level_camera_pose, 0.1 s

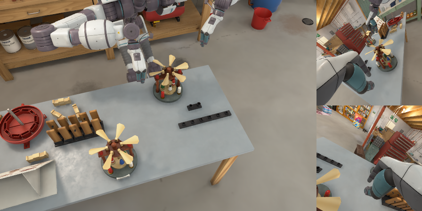R -90 1026 861, 1 100 -4, 15 -4 -99, 7, tips 21 39 154, 23 78 155, 9 54 93. L 282 1018 1135, -3 100 -6, 50 6 86, 8, tips 21 -38 153, 23 -78 155, 9 -55 93. Base. Camera 1299, 0 83 55, 100 0 0
R477757465501600496515496401007t500500500i500500500m500500500 L571755534497600494550506586008t500500500i500500500m500500500 B500500500

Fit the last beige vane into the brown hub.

Ri499500499 L577756537498600495539506592008
